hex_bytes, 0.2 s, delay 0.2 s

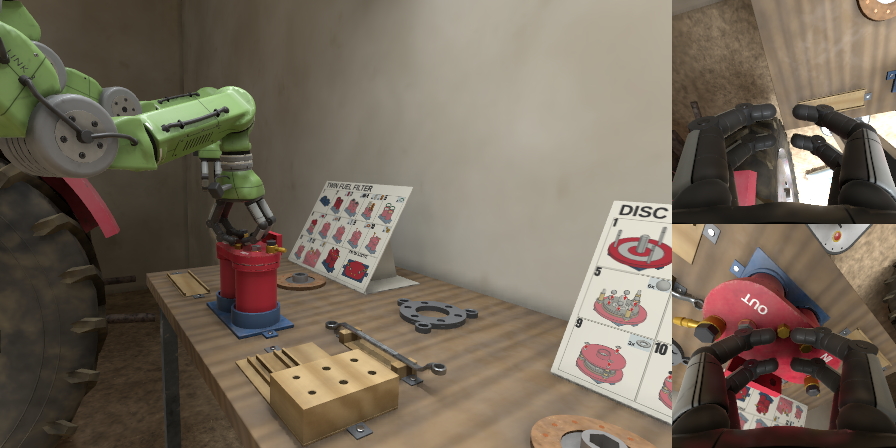R -183 153 788, 4 99 13, -97 0 25, 14, tips 19 -15 130, 18 15 131, -18 14 130, -18 -14 130. L -367 77 1182, 0 100 -1, 33 0 -94, 15, tips 19 15 131, 18 -16 131, -18 -15 131, -18 16 131. Base. Camera 1109, 0 14 99, 100 -2 0

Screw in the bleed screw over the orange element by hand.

8178617F772E7ED27FE43800800800800800800800800800800800800800800800800800800E14800800800800800800800800800800800800800800800
